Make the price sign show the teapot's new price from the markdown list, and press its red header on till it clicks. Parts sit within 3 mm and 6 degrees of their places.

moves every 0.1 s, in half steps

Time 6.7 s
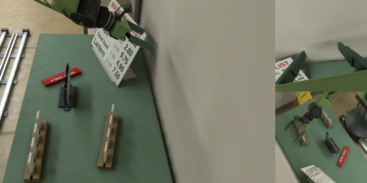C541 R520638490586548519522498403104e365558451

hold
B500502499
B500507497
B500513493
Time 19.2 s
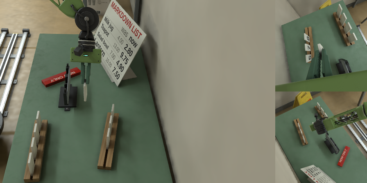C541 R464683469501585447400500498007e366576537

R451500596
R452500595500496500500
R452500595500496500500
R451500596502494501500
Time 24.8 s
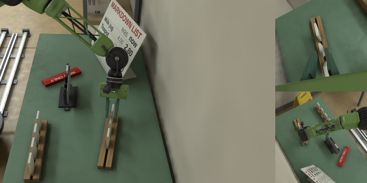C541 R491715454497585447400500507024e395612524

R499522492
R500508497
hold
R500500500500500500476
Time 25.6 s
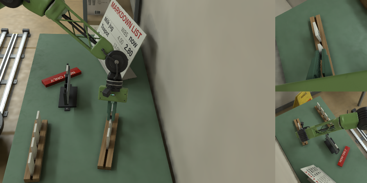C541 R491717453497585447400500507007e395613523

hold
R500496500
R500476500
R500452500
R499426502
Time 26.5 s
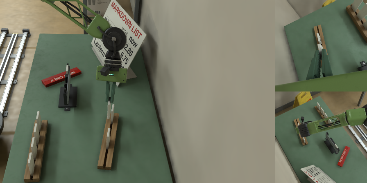C541 R488692456497585447400501506007e387600527

R445440553500494503500
R435462566502494501500
R429480569502494501500
R428494571500492500500
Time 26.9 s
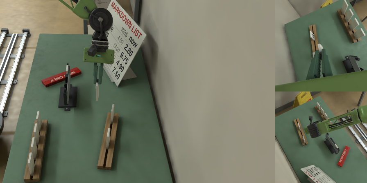C541 R474683469500585447400500501007e374583537

R427498572500492500500
R427500572502494501500
R427500572502494501500
R427500572502494501500
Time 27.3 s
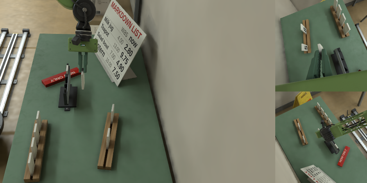C541 R458683485503584447400500495007e361570546

R427498572502494501500
R431502570502494501500
R434504563502494501500
R454516545
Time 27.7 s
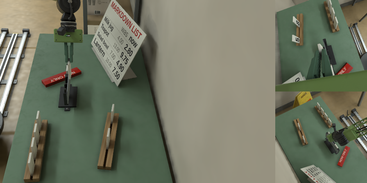C541 R443683500506585447401500490007e349560554

R474526526502498501500
R491522511
hold
hold
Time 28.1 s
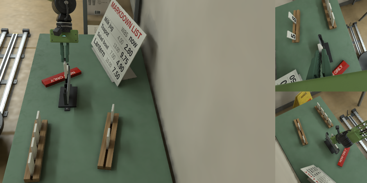C541 R439686504506585448401500489007e348559556

hold
R501520498
R501538498
R501542498498500499500
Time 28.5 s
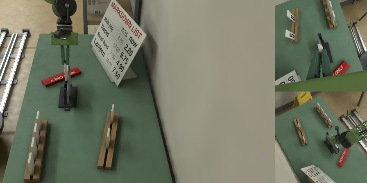C541 R440691504506585448401500489007e351561555

R497536500
R499550502
R503566500
R500558500
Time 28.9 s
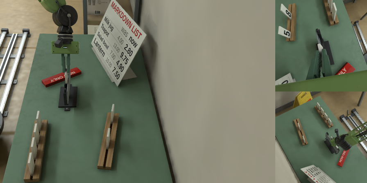C541 R440702504506585447401500489007e357565554

R500544500
R500526500
hold
hold
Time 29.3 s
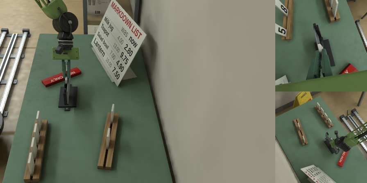C541 R439708504506585447401500489007e360568553

hold
R500500500500500500523
hold
R500496503
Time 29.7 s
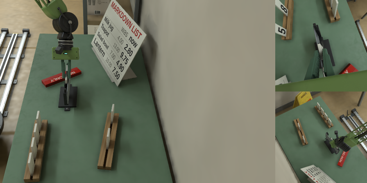C541 R439708504506585447401500489018e360568553

R503488503
R508462496498500496500
R521440486498502493506
R548446469497506495500
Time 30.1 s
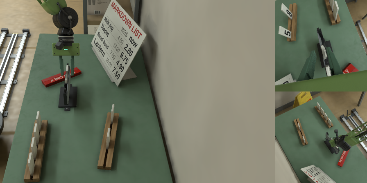C541 R442700503508584446401503489035e357565554

R577472452497510497500
R592492443497510500500
R592496443497510500500
R595504445497508500500
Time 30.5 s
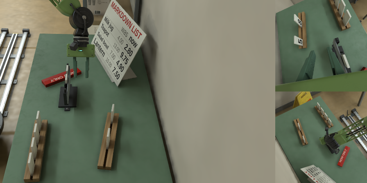C541 R460696492504583444400503497036e367574549

R595508445500508500500
R593504444501508498500
R593506444500508497500
R590516449501506498500
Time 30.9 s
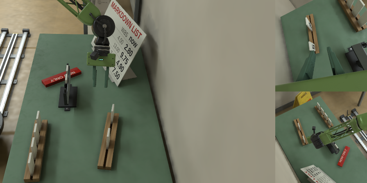C541 R480697480501583445400503503036e382589541

R580530454503506500500
R552542470503504503500
R521548486502502504500
R505528497500500503500
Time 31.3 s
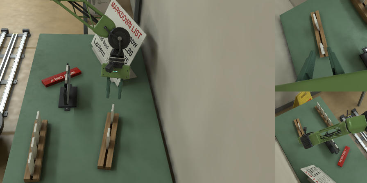C541 R492705473497585447400501507036e393604536

R501512498
hold
hold
R500524497500500500488
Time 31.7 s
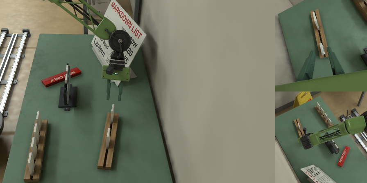C541 R492706473497585447400500507036e393605536

R498546493
R500552487
R498540486
R500524490
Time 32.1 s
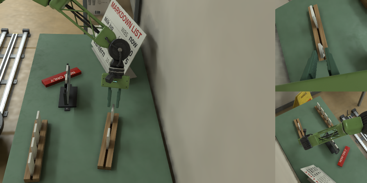C541 R492716471497585447400500507024e396609534

R500508497
hold
R500498500500500500476
hold
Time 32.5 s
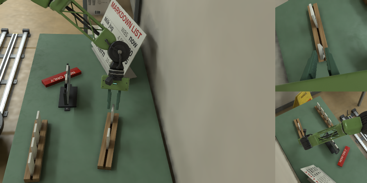C541 R492717470497585447400500507023e396609533

hold
hold
hold
hold
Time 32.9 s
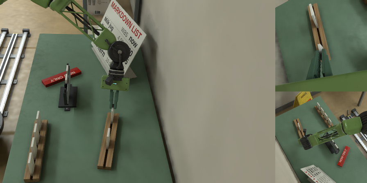C541 R492717470497585447400500507007e396609533

R500496500
R500474500
R499448502
R496420502
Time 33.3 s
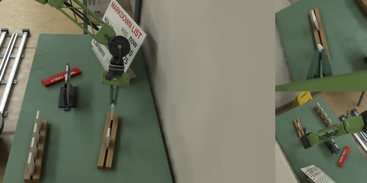C541 R492709470497585447400500507007e394607534

R492404504500498500500
R477398510
R461404517500496500500
R438426527500494500500
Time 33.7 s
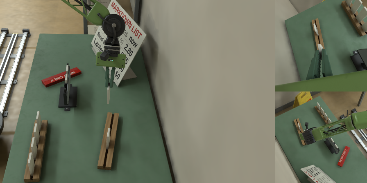C541 R485688473499585447400501504007e385594537

R417446533499492502500
R406470537500490503500
R401488541502490501500
R399498542502492501500
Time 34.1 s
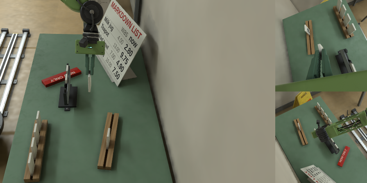C541 R465682481502584446400500496007e368576543

R399498542502492501500
R403500541502490501500
R408502539502492501500
R433516529502494501500
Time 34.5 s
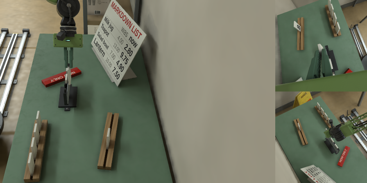C541 R444683490506585447401500490007e351562549

R462528516
R485524506
R496506502500500500500
hold
hold
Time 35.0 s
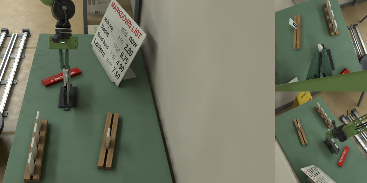C541 R441686491506585447401500489007e350561549

R501518498
R501536498
R501542498
R500538500
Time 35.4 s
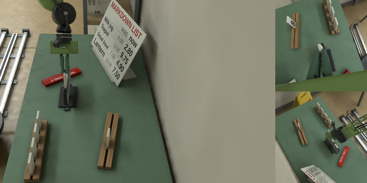C541 R441693491506585447401500489007e353563548

R500550500
R500564500
R500560500
R500544500
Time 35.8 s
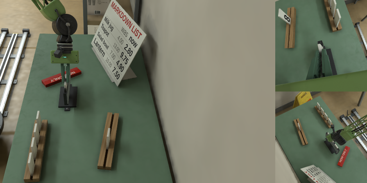C541 R441705491506585447401500489007e359568546

R500524500
hold
hold
R500502500499500502523
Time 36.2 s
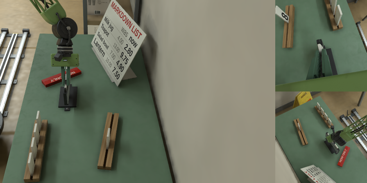C541 R441707491506585447401500489007e361570546

R499500502
R500496503
R499488504501500498500
R498462509505506491500
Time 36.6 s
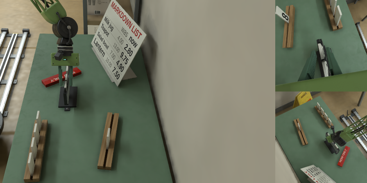C541 R441707492506585447401500489030e360569547

R493440518508516483540
R481450546519530479540
R470478576530540478535
R462496592535546479500
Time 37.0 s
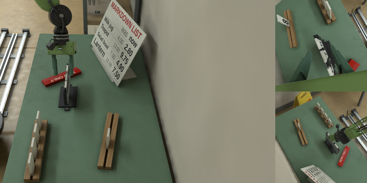C541 R437697501509590457402514511064e350561550

R458502597536548480500
R460508598538548484500
R460510598538550484500
R461524597537550489500
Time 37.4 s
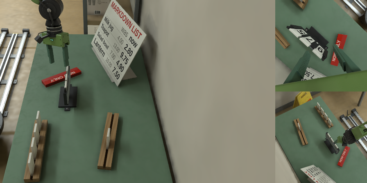C541 R428698523510597479415519550072e342556555

R462542590535548498500
R472570564529538505500
R482588539520526511500
R491584518513516513500
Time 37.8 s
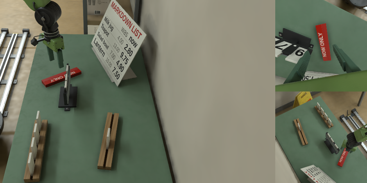C541 R422712537505600497434506575072e347559555

R494562508508508509500
R494530501
R498510499500500503500
hold
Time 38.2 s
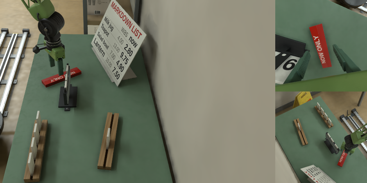C541 R421720538500600500436500577072e354564553

hold
R504520508501500498496
R507538516
R509546517
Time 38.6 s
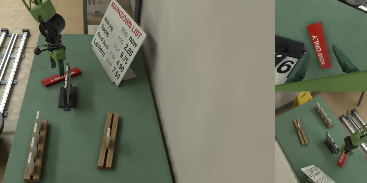C541 R422724540500600500436500577068e357566553

R506542515
R502536510
R502530504
hold
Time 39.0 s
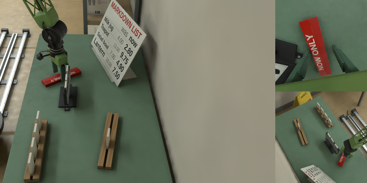C541 R423732542500600500436500577068e364570553

R502504501
hold
R500500500500500500481
hold
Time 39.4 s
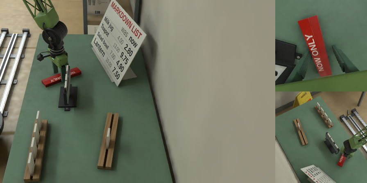C541 R423733542500600500436500577066e364571553

hold
hold
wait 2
R501502498
hold
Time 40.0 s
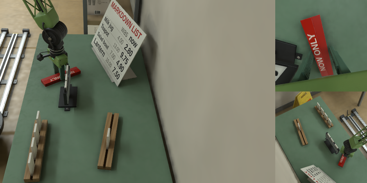C541 R423733542500600500436500577049e364571553

R501502498
R501500498
R501500498500500500460
R500500500500500500460
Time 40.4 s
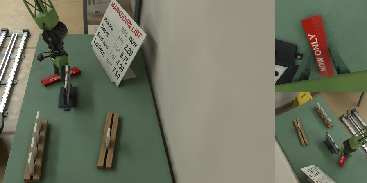C541 R423733541500600500436500577047e364571553

R500500500500500500460
R500500500500500500490
R500500500500500500490
R500500500500500500490
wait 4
R499480502498496496500
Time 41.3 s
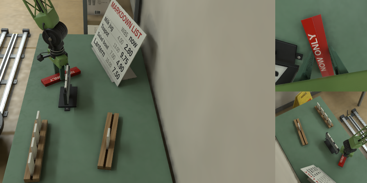C541 R423733541501600500436500577044e364571553

R499460504494492488500
R499446504493488479500
R502446501492484475500
R504442498490482471500
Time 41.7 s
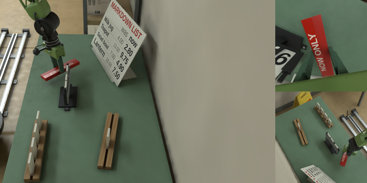C541 R423721542517598495429515569044e354563556

R504440501488480470500
R503440500488480470500
R504438498488480470500
R504436498488480470500
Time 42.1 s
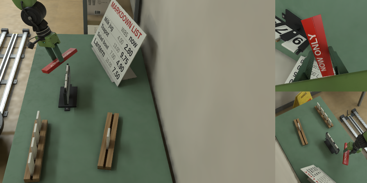C541 R424708542540591491426538555044e339554559

R504440498490480471500
R505444494488480470500
R507450488489482468500
R511458480488482470500
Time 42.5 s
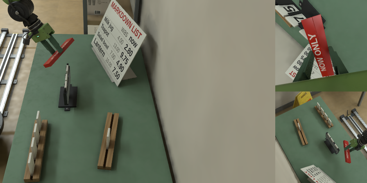C541 R426696540561579491430558541044e328548559

R513468472487482469500
R514480463487482469500
R515488453487484469500
R518494448488484467500
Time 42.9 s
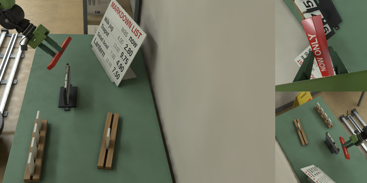C541 R429692531578562493441577525044e328549553

R518496445488484467500
R515496446488484467500
R517496447488486467500
R517496447491486467500
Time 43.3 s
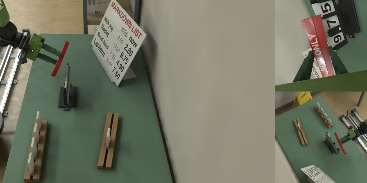C541 R433691519591541498460591511044e336556540

R516496448492486465500
R514494447490488464500
R516496451490490464500
R515500458493490467500
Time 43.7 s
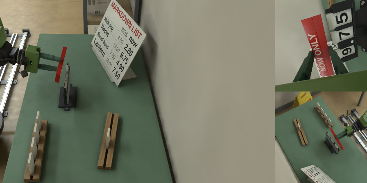C541 R436690508599516505483599502044e346566523

R516508467497490469500
R519520482499490476500
R522530495498490483500
R516522503500494490500
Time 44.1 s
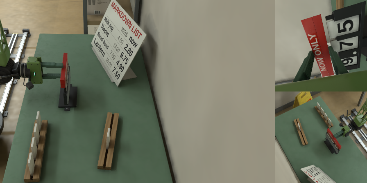C541 R440694505599501512499600500044e357579511

hold
hold
hold
R506504499
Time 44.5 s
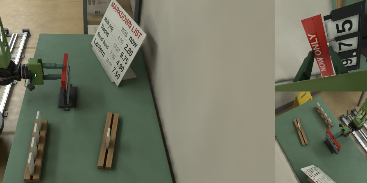C541 R440694505599500512500600501044e359581510

R510506500
R507508501
R502508501
R503512500
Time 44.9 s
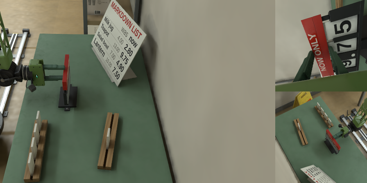C541 R441696505599500512500600500044e360582509

R500514500
hold
hold
hold
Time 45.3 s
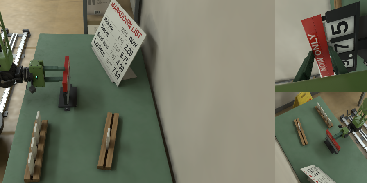C541 R441698505599500512500600501044e361584508

R503510500
R501520498
R503524500
R502520501
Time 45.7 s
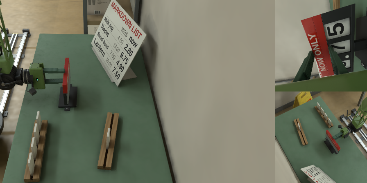C541 R441700505599499512501600500044e364586507

R502518501499500502500
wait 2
R502510501
R502506501
R502500501
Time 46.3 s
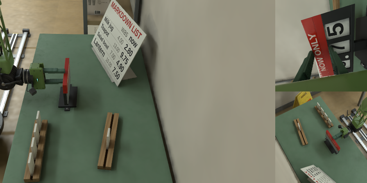C541 R441700505599500512500600500044e363586507

R502496501
hold
hold
R502498501500500500510
R499500502500500500509
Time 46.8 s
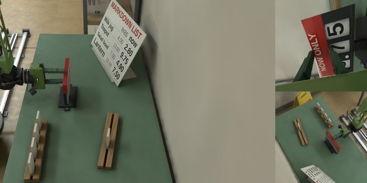C541 R441700505599500512500600500046e363586507

R499502502
R497504500
R481500498
R465496495500500500540
